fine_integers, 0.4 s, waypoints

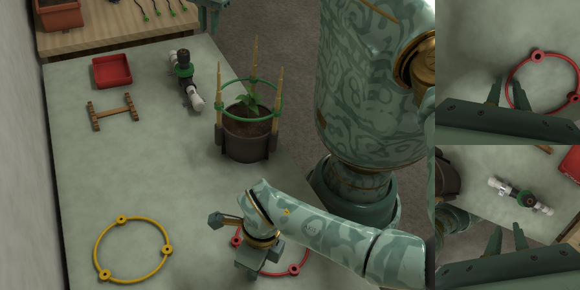R 388 -293 207, 0 0 -100, 75 -66 0, 24. L 397 322 17, -1 0 -100, -64 -77 1, 24. Base. Camera 546 719 793, -12 -69 -71, -98 18 0
38844,-29303,20727,28579,12999,-34,2377,39705,32218,1741,29478,-10707,-73,2420,0,0,0

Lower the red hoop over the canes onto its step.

38828,-29305,20733,28592,12970,-15,2377,39635,32226,1240,29520,-10754,-60,2485,24,-13,-1
